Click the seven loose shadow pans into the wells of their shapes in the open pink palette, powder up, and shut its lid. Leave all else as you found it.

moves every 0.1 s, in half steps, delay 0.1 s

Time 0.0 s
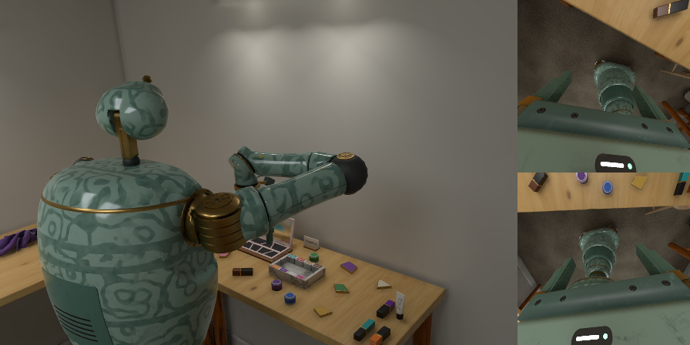C518 R486643533500600500585500448110e546585493 L422669583499600500585500448110e352605597

hold
B501501499
B503503498
R500500500 L500500500 B507506496
B511509495
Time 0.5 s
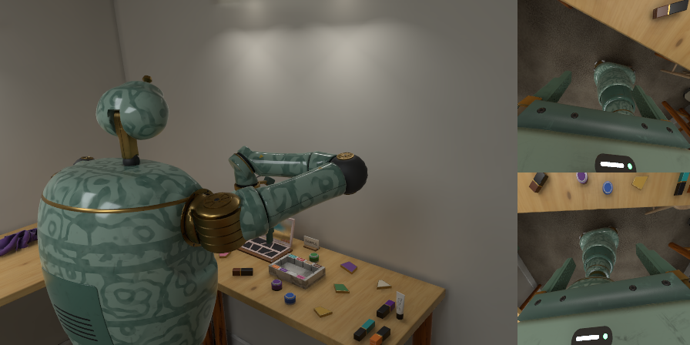C518 R486643533500600500585500447110e546585494 L422669583499600500585500448110e352605598

R499500502 B514512493
B517515491
B519517489
B522520488
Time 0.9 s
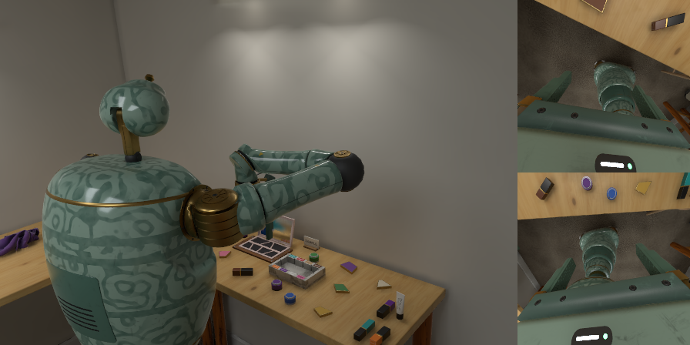C518 R486643541500600500583500445110e545585500 L424669593499600500584500445110e354605610

B524522487
B526523486
B527524485
B529525484
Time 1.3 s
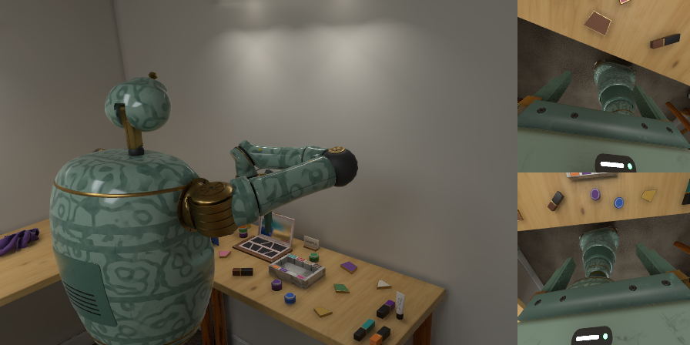C518 R486643553500600500581500442110e543585509 L426669607499600500581500442110e357605627

B530525484
B529525484
B529525484
B528525484
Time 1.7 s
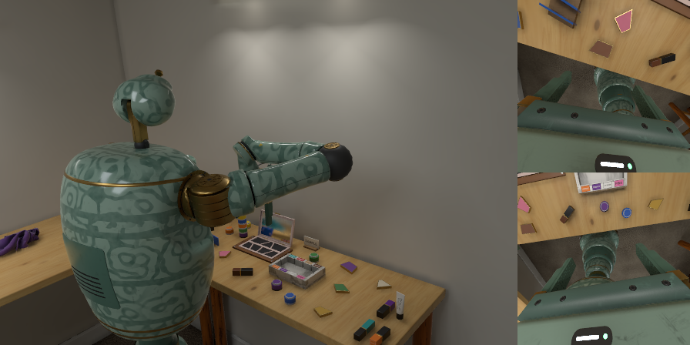C518 R487643566500600500578500438110e542585520 L429669623499600500579500438110e362605647

B527524485
B525522486
B524521487
B522519489
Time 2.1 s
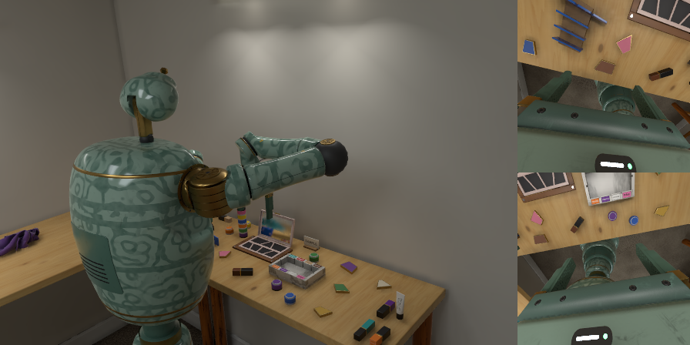C518 R488643578500600500576500434110e541585529 L433669637499600500576500435110e367605663

B519516490
B515514491
B512511493
B509508495
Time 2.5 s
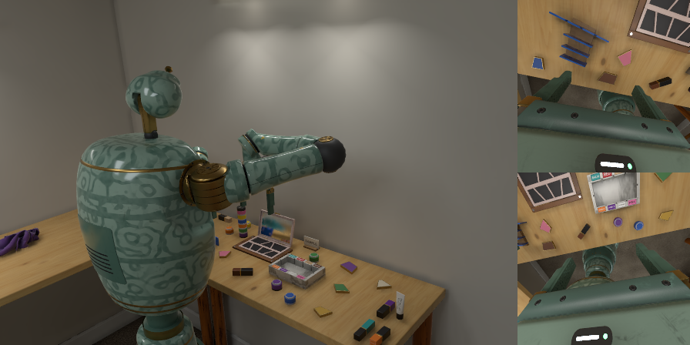C518 R489643585500600500574500432110e540585535 L436669646499600500574500433110e370605674

B506505497
hold
hold
hold
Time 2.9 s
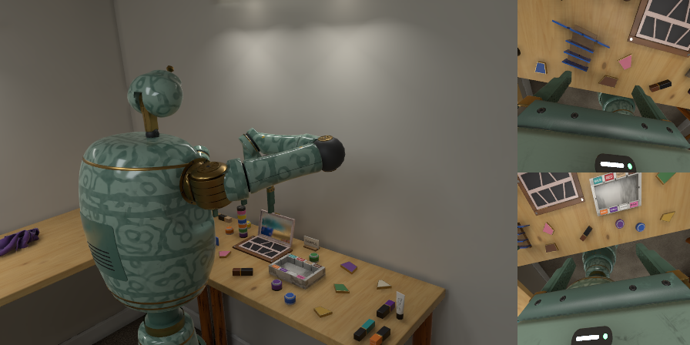C518 R490643587500600500573499432110e540585536 L436669648499600500574500432110e371605676

hold
hold
hold
R500510500e501504503 L500510500e503504503
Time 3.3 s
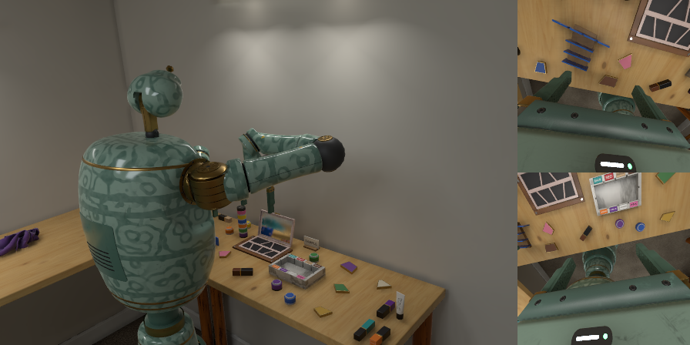C518 R490643587500600500573500432110e540585536 L436669648499600500574500432110e371605676

R500528500e503514505 L500528500e505516506
R500544500e505528506 L500544500e506530508
R500550500e506534508 L500550500e506536508
R500548500e508536509 L498548499e506538508
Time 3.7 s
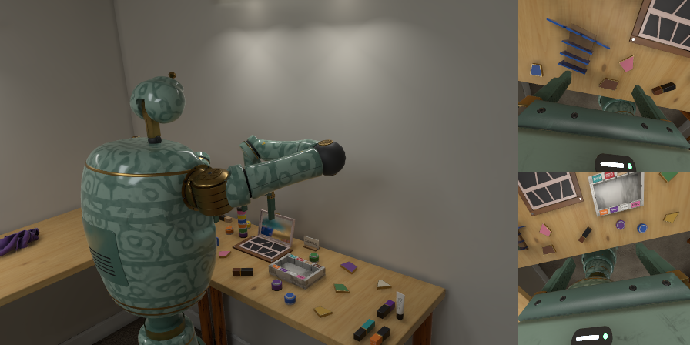C518 R490651587500600500573500432110e541590537 L436678648499600500574500432110e372611677

R500542500e508536509 L499542497e506536508
R498532499e506530506 L499532497e505532510
R499518497e505520506 L500518500e503522509
R499504497e501506503 L500504500
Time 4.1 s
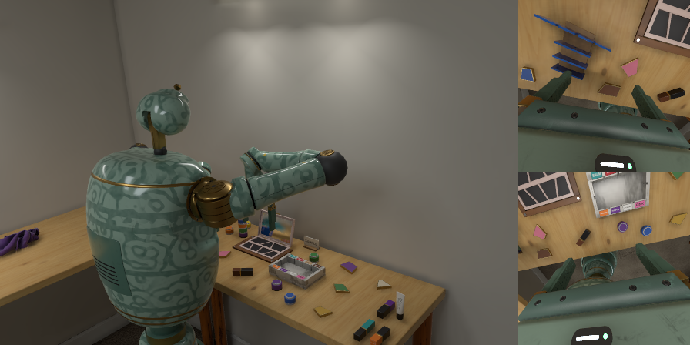C518 R490659587500600500573500432110e543597539 L436685648499600500574500432110e373617679

hold
hold
hold
R504502499500500500460
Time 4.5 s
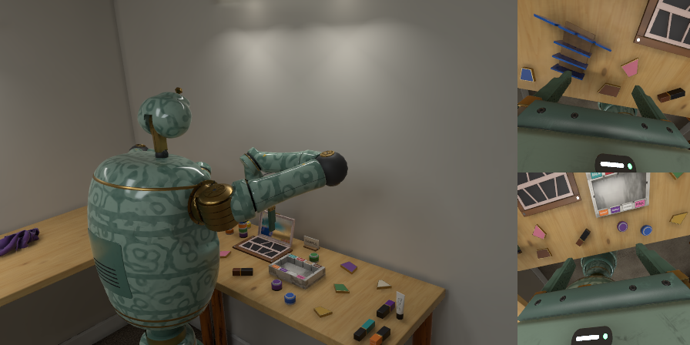C518 R490658586500600500573500432110e543596539 L436685648500600500574500432110e373617679

R520508496500500500460
R538514491500504500460
R567524487500510500500
R591532484500516500500
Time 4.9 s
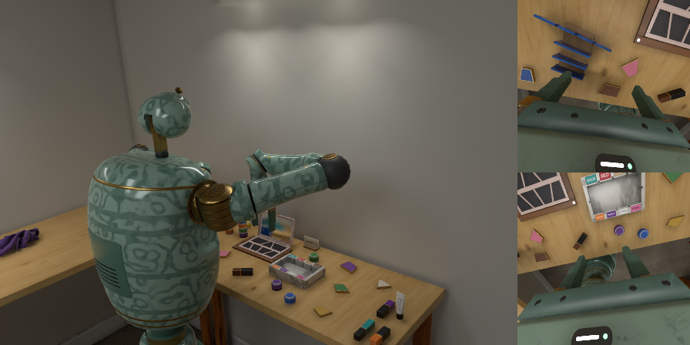C518 R495661585500600500572500431053e544597535 L436685648499600500574500432110e373617679

R605538480500522500500
R611540480501526498500
R615542480501528498500
R615542480501530498500
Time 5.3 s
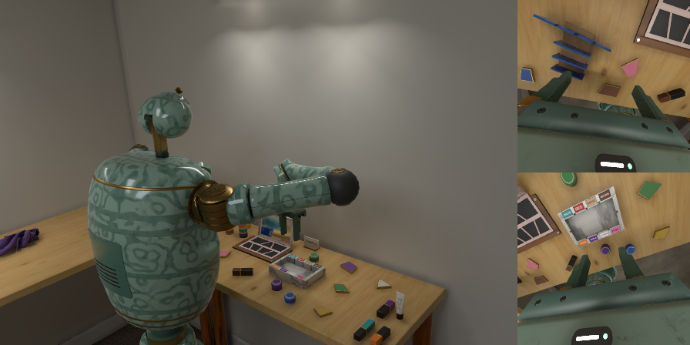C518 R518669582500600500560500420053e546602518 L436685648499600500574500432110e373617679

R615542480499530497500
R615540481499528497500
R615540480501528498500
R615542480501528498500
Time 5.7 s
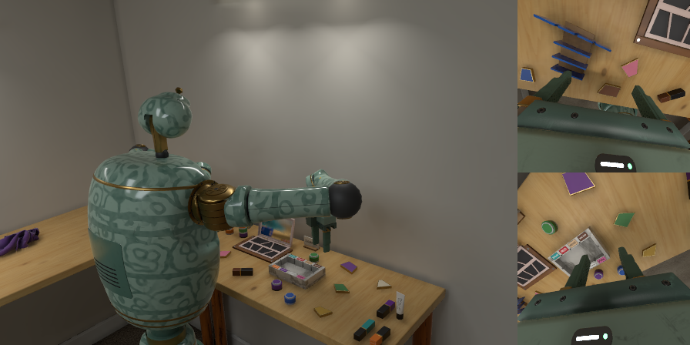C518 R542678578499600500541500409053e546607508 L436685648499600500574500432110e373617679

R613542479501528498500
R613540481501528498500
R615540481501528498500
R612544483501528498500
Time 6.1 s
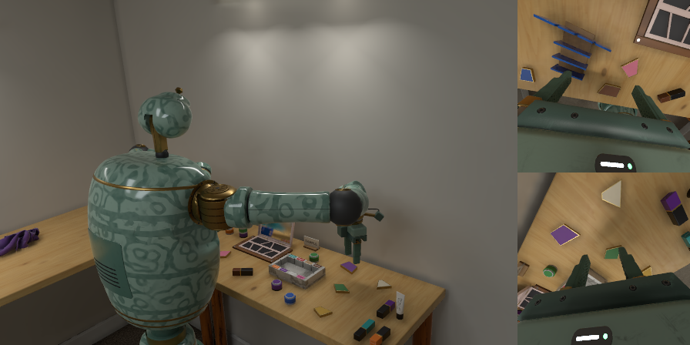C518 R566687573499600500522500402053e546611507 L436685648499600500574500432110e373617679

R599550485501522498500
R581556488501516498500
R550552493
R521544498501504498500
